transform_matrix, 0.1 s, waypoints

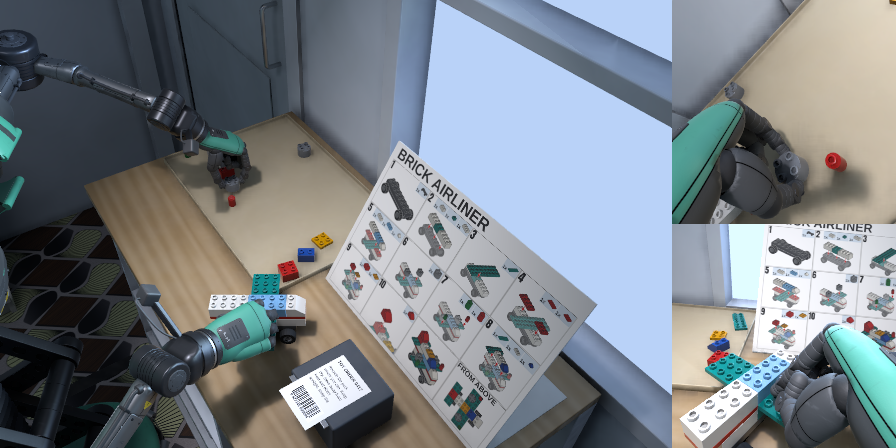R 527 5 911, 11 65 -75, 91 25 34, 0, tips 21 44 80, 17 47 124, 6 44 75, -10 40 66, -22 39 60. L 460 414 863, -1 0 -100, -94 -34 1, 15, tips 15 -25 124, 15 -66 125, 6 -44 65, -10 -41 58, -21 -41 53. Base. Camera 622 -628 1717, 4 72 -69, 100 -6 0
right matrix: -0.405 0.908 0.108 0.527 0.722 0.245 0.647 0.005 0.561 0.340 -0.755 0.911; gripper: 0.000; thumb: 0.021 0.044 0.080; index: 0.017 0.047 0.124; middle: 0.006 0.044 0.075; ring: -0.010 0.040 0.066; little: -0.022 0.039 0.060
left matrix: 0.340 -0.940 -0.010 0.460 -0.940 -0.340 -0.005 0.414 0.001 0.011 -1.000 0.863; gripper: 0.015; thumb: 0.015 -0.025 0.124; index: 0.015 -0.066 0.125; middle: 0.006 -0.044 0.065; ring: -0.010 -0.041 0.058; little: -0.021 -0.041 0.053
base: 0.000 0.000 0.000

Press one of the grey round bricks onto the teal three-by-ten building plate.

right index: 0.017 0.047 0.125
left matrix: 0.340 -0.940 -0.010 0.460 -0.940 -0.340 -0.004 0.411 0.001 0.010 -1.000 0.881; gripper: 0.000; thumb: 0.016 -0.039 0.120; index: 0.017 -0.052 0.121; middle: 0.006 -0.044 0.064; little: -0.022 -0.042 0.052
base: 0.000 0.000 -0.001
